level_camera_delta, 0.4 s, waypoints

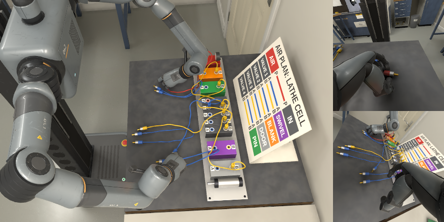R -28 1018 389, 0 100 -1, 54 1 84, 39, tips 17 9 116, 27 84 117, 6 44 75, -13 40 67. L -42 1135 896, -12 88 45, 90 -9 42, 11, tips 18 -27 107, 26 -65 109, 6 -44 75, -13 -41 68. Base. Camera 1137, -4 84 54, 100 5 0

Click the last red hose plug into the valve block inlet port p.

R500500500500499499501t500499500i500500500m500500500r500500500 L500501501500499500493t500496500i500507500m500499499r500500501 B500500501
